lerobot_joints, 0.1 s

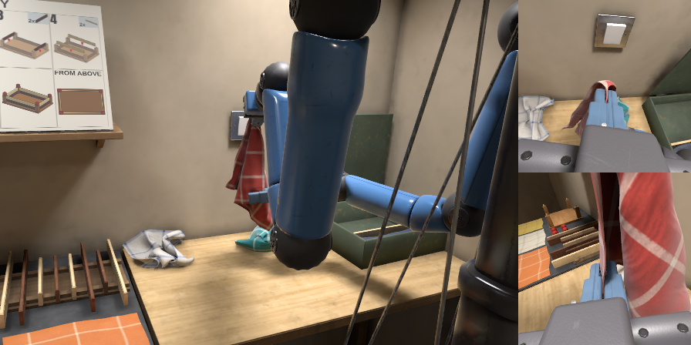R joints -17 2 90 75 -50 -79, 523 93 195, 40 90 -17, 91 -40 0, 6. L joints -16 2 143 0 -84 0, 523 94 395, 85 -23 -47, -26 -97 0, 2. Torso joints 755. Base. Camera -424 577 549, 85 -45 -26, -45 -89 5
{"right_j1.pos": -17.0, "right_j2.pos": 2.2, "right_j3.pos": 90.1, "right_j4.pos": 74.9, "right_j5.pos": -50.5, "right_j6.pos": -78.7, "right_grip.pos": 7, "left_j1.pos": -15.6, "left_j2.pos": 2.5, "left_j3.pos": 143.3, "left_j4.pos": -0.4, "left_j5.pos": -83.8, "left_j6.pos": 0.3, "left_grip.pos": 2, "t1.pos": 755.3, "forward.pos": 0.0, "left.pos": 0.0, "turn_left.pos": 0.0}

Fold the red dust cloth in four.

{"right_j1.pos": -16.2, "right_j2.pos": 1.8, "right_j3.pos": 92.1, "right_j4.pos": 71.2, "right_j5.pos": -51.9, "right_j6.pos": -76.8, "right_grip.pos": 0, "left_j1.pos": -14.2, "left_j2.pos": 2.7, "left_j3.pos": 143.5, "left_j4.pos": 1.8, "left_j5.pos": -84.6, "left_j6.pos": -3.0, "left_grip.pos": 0, "t1.pos": 755.4, "forward.pos": 0.0, "left.pos": 0.1, "turn_left.pos": 0.0}
